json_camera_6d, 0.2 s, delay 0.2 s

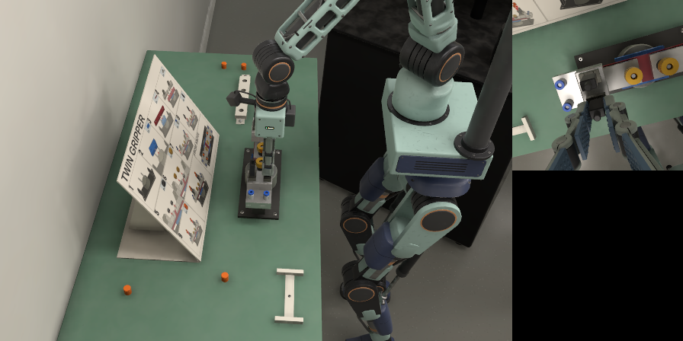R 27 -17 1366, -2 69 73, 6 -72 69, 19. Base. Camera 1144, 1 -69 -73
{"arm": {"position": [0.027, -0.017, 1.366], "rotation": [-0.998, -0.060, 0.030, 0.064, -0.725, 0.686], "gripper": 0.019}, "base": [0.000, 0.000, 0.000]}

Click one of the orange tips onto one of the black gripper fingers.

{"arm": {"position": [0.027, -0.022, 1.360], "rotation": [-0.998, -0.058, 0.032, 0.064, -0.727, 0.684], "gripper": 0.032}, "base": [0.000, 0.000, 0.000]}
